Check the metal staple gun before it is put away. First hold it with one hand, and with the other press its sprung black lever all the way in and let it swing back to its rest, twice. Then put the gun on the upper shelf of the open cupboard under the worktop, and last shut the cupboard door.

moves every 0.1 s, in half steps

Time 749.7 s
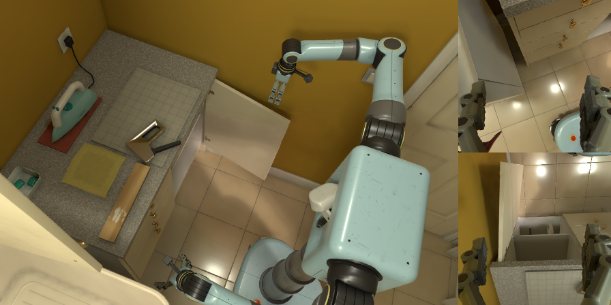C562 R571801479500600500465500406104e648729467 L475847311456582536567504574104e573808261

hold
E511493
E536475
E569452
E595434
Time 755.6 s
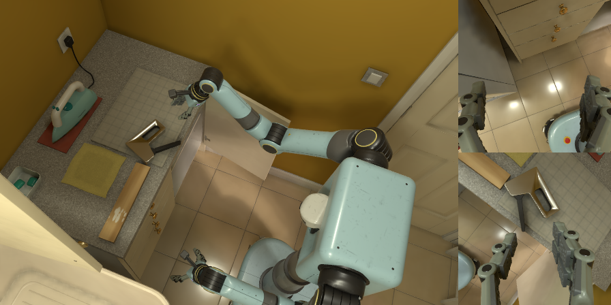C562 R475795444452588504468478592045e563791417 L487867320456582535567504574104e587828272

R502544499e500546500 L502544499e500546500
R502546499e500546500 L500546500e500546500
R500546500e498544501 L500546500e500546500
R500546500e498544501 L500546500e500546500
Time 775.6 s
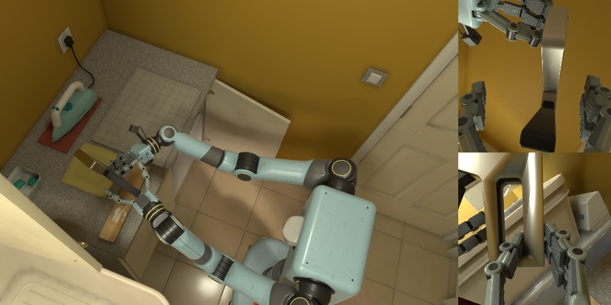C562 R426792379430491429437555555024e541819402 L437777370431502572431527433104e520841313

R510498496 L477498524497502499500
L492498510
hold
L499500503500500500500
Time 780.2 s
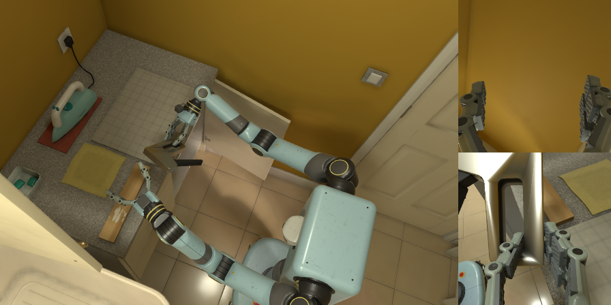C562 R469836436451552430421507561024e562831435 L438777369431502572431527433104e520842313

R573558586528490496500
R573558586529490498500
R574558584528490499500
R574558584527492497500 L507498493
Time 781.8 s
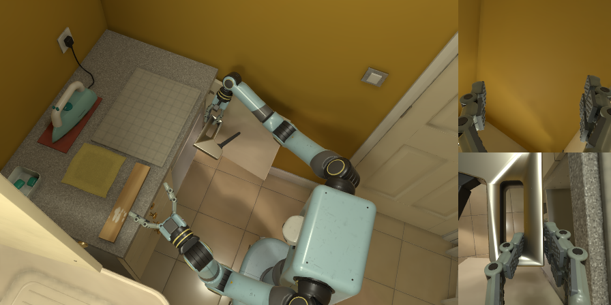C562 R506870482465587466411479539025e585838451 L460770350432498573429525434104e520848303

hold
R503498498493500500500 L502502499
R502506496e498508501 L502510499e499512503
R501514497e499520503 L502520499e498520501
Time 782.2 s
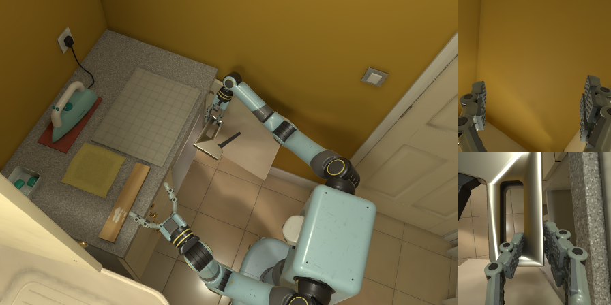C562 R507870482464587465411479540024e585838451 L460771350432498573429525434104e520849304

R502524499e499532503 L501528497e497530502
R502528499e500534504 L502532499e497534502
R503536498e500544504 L502540499e497542502
R502544499e500550504 L502548499e497548502
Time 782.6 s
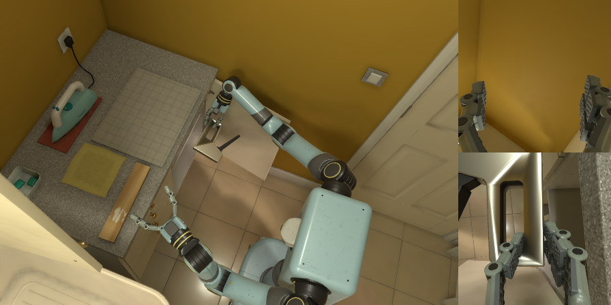C562 R506877482464587465411479540024e586846451 L460778350432498573429525434104e519856304

R503552501494500499500e500554504 L499556498e498556501
R502556499e502554503 L499562498e503560501
R503552498e502554503 L502558499e501556502
R502544499e500552504 L503548498e495550503
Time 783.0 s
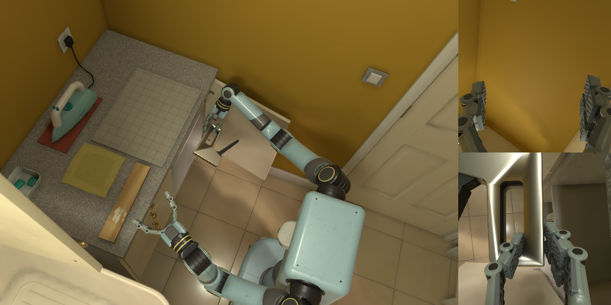C562 R506890482465587465411480540024e586858452 L460790350432498573429525434104e520868304

R502542499e501550506 L502546499e493548504
R502542499e501550506 L501548497e493548504
R503544498e501552506 L501548497e493550504
R502542499e501552506 L502546499500500500500e492548505
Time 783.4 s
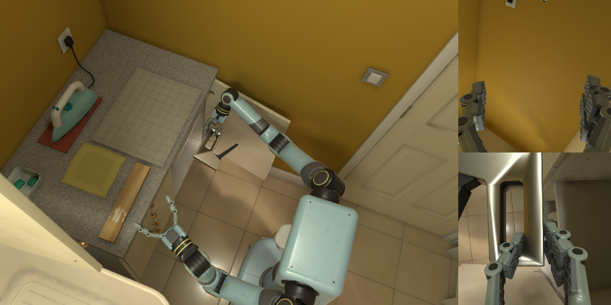C562 R507899482465587465411480540024e587869453 L459800350432498573429525434104e518878305

R501544497e501552506 L502548499e492548505
R502544499e501552506 L502550499e492550505
R502544499494500499500e501552506 L502550499e493550504
R502544499e501552506 L502550499500500500500e492550505
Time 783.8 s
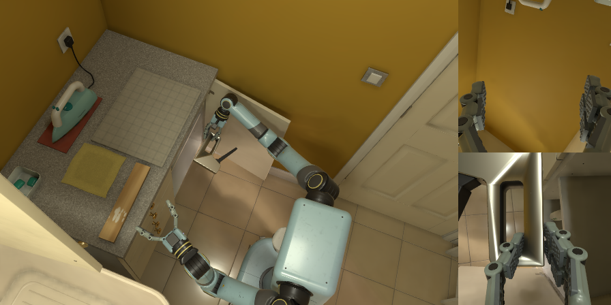C562 R507908482465587465411480540024e587880454 L459809350432498573429525434104e517889306

R502544499e501552506 L500548500e492550505
R502542499e504552507 L501546497e490548506
R502542499e504552507 L502546499e490548506
R502542499e503552508 L502548499e490550506
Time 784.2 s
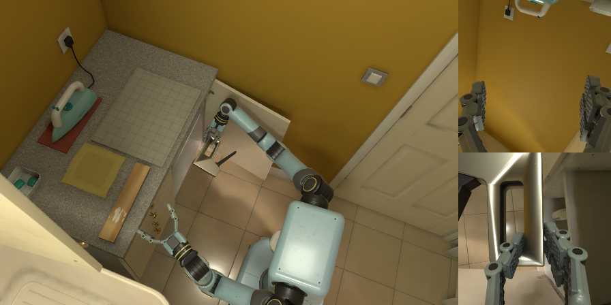C562 R507920482465587465411480540024e588891455 L459820350431498573429525434104e515899308

R502544499e505552508 L502548499e490550506
R502542499e505552508 L502546499e488548507
R502544499e505552508 L502548499e490550506
R502542499e505550508 L502548499e490550506
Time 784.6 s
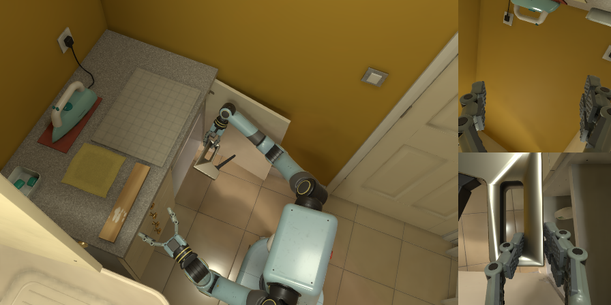C562 R507930482465587465411480540024e589902457 L459830350432498573429525434104e513909309

R502542499e504550510 L502546499e488548507
R502540499e504550510 L502544499e486546508
R502544499e505550508 L502548499e488550507
R502542499e506548510 L502546499e488548507
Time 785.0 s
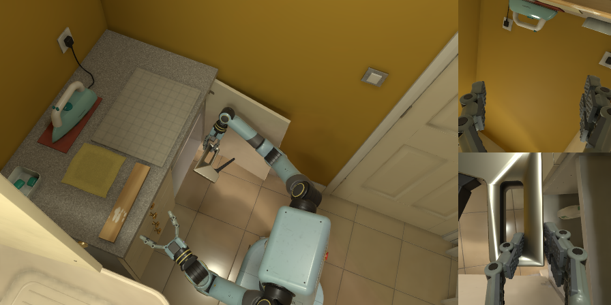C562 R507939482465587465411480540024e590912459 L459840350432498573429525434104e510919311

R502540499e506546510 L501544497e488546507
R502536499e505544511 L503540498e486544508
R502536499e505544511 L503542498e486544508
R502534499e506544513 L503542498e485544510
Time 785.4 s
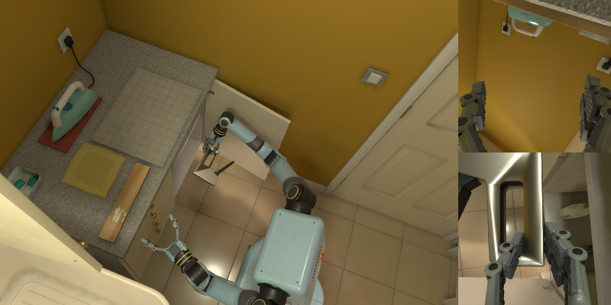C562 R507948482465587465411480540024e591922461 L459849350432498573429525434104e508928313

R502530499e507542515 L503534498e479538511
R500522500496500500500e506536513 L503526498e477530512
R499512498e504526510 L503516498e484520508
R500502500e503514505 L503508498499500503500e493512504
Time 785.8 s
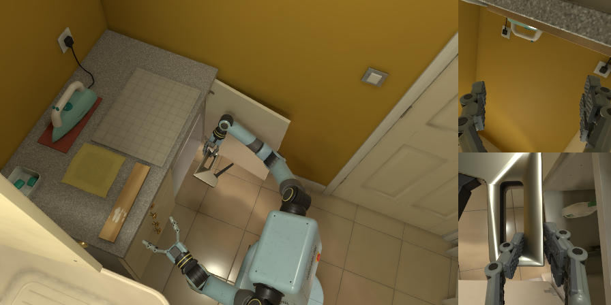C562 R507954482465587465411480540024e592929463 L460855350431498573429525434104e504935315

Le501504502
R502496499496500500500
L502500499
hold
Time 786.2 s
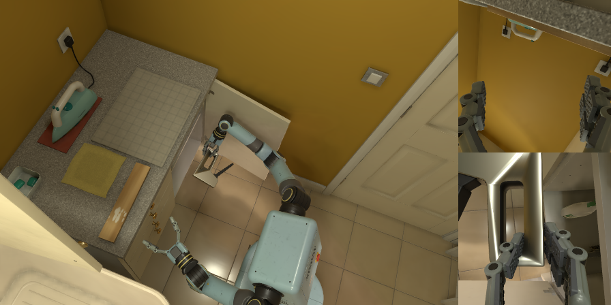C562 R506954482464587465411479540024e592930463 L460855350432498573429524434104e504935315

hold
E500515
hold
hold
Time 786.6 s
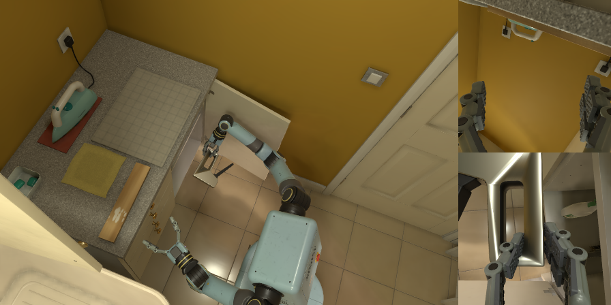C562 R506954482464587465411480540024e592930463 L460855350432498573429524434104e504935315

hold
hold
hold
R500494500
R492494505494510499500
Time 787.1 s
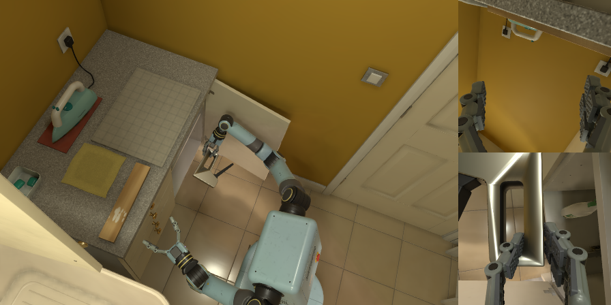C562 R506954482464587465411480540024e592930463 L460855350432498573429524434104e504935315

R481494514493520497500
R470494524491532496500
R464494529490538495500
R461492532489542493500
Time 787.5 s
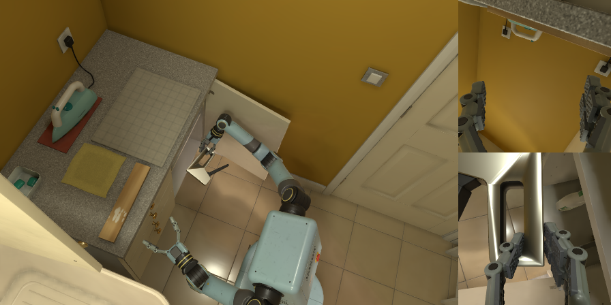C562 R501954487460587470420484558024e587930462 L460855350431498573429524434104e504935315

R462490531487542494500
R464490532486542497500
R466490533486542497500
R465490534485540498500
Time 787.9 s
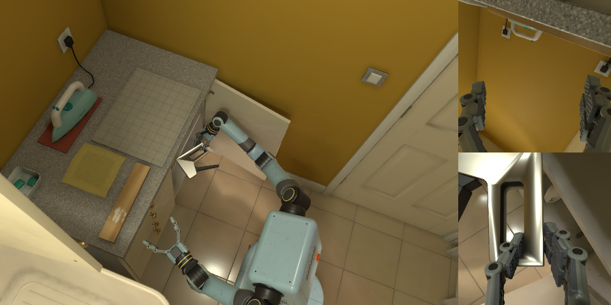C562 R493954493456587476440492579025e579928461 L460855350431498573429524434104e504935315

R464490532484540501500
R458490531485542502500
R455492526488542503500
R447494521490542504500
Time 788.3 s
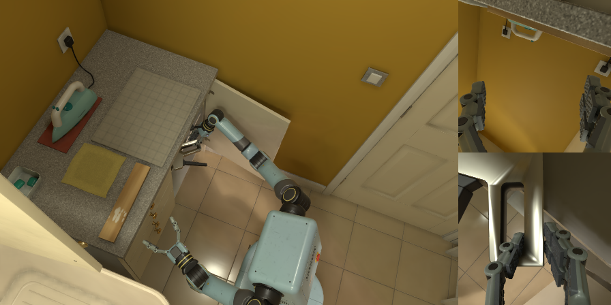C562 R485954500451585482465499594025e572926460 L460855350431498573429524434104e504935315

R442496517493542504500
R439494512496544505500
R437492509498544504500
R438490506496542505500
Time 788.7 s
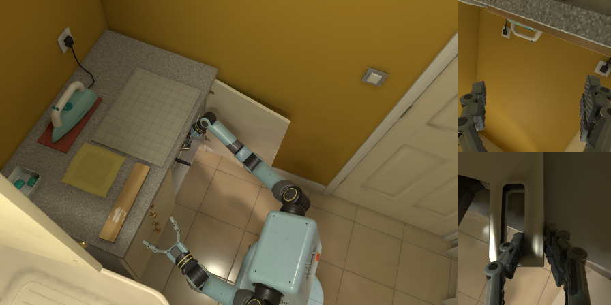C562 R473954503448585497495501600025e563925455 L460855350431498573429524434104e504935315

R438488506496542505500
R439488508494542506500
R439490508493540504500
R454512505493530500500
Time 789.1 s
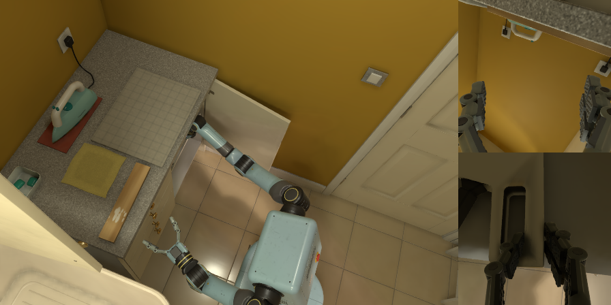C562 R461954504449586509524504597025e551920450 L460855350431498573429524434104e504935315

R473532503493516497500
R489540502494506499500
R499538503
R501528502
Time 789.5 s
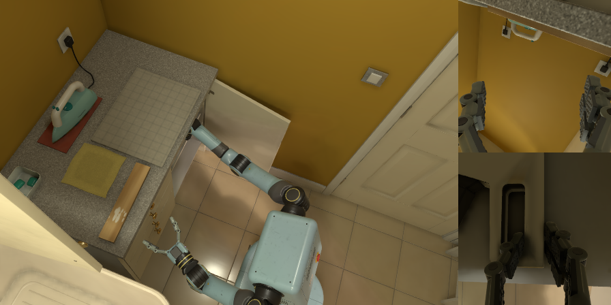C562 R457961505451586510531507595025e547916448 L460855350431498573429524434104e504935315

R502518499501502497500
R502512499
R502516499503502498515
hold
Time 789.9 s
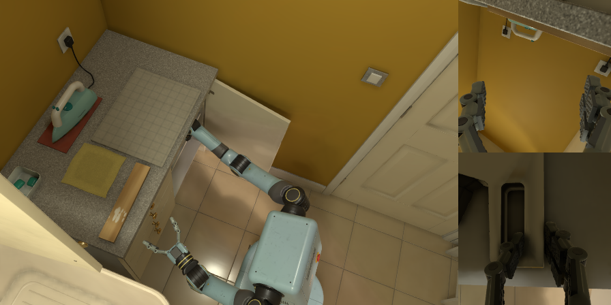C562 R457963505451586511532506595027e547917448 L460855349431498573429524434104e504935315

hold
hold
R502498499
R502478499
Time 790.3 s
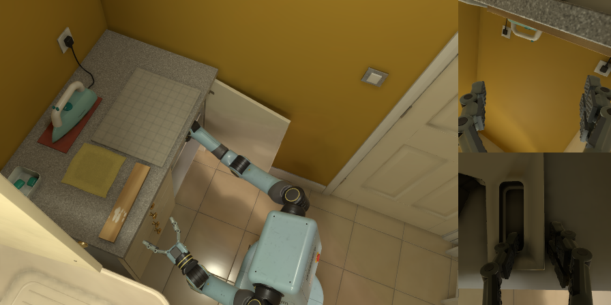C562 R457964505451586512532505594038e547917448 L460855350432498573429524434104e504935315

R502454499501500502500
R500434500503500505500
R502438499503500508500
R502460499501498506500
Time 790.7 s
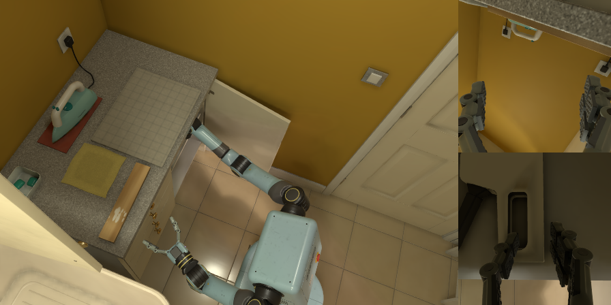C562 R457953505449585514532504595040e548918449 L460855350432498573429524434104e504935315

R502482499
hold
R500498500
hold
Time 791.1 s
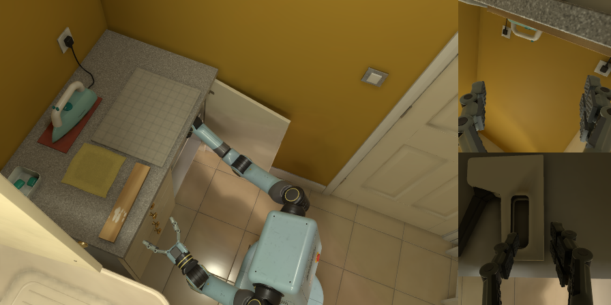C562 R457951505448584513531505595040e549919449 L460855350432498573429524434104e504935315

R513502501504492495500
R534506502508478483500
R564512505514462470500
R589514506518446458500
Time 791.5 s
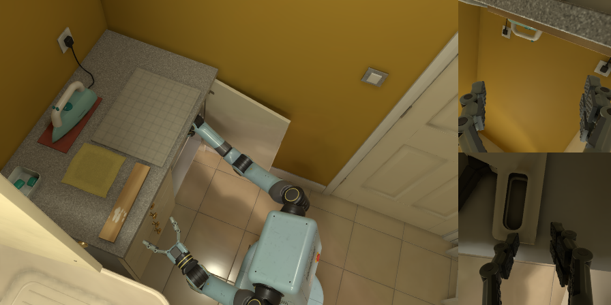C562 R465953505457590511514495599040e550919450 L460855350432498573429524434104e504935315

R603520506519436451500
R609526505517432447500
R611532504514432444475
R611540504513434442500
